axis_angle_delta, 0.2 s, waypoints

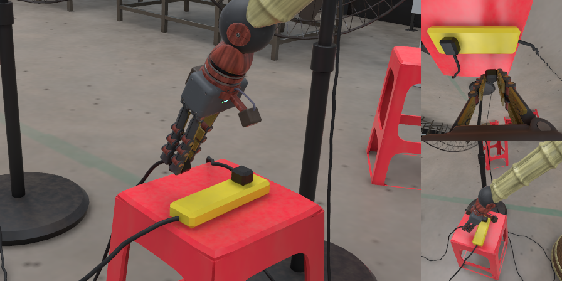R 874 125 546, 45 -1 -89, 1 100 -1, 29. Camera 211 810 962, 61 -70 -38, -74 -67 5

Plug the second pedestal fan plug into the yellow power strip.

position: -2.9 -0.1 0.5; rotation: -0.05 -0.99 -0.15 3.2; gripper: 0.0
